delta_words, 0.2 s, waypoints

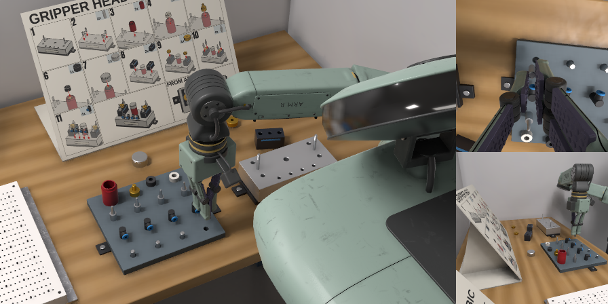R -12 1000 936, -1 100 0, -84 0 -55, 7. Base. Camera 1070, 2 68 73, 100 -3 0

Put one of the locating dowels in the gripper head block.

R right 23 up 32 away 22 cw 3 close 7 B500500500
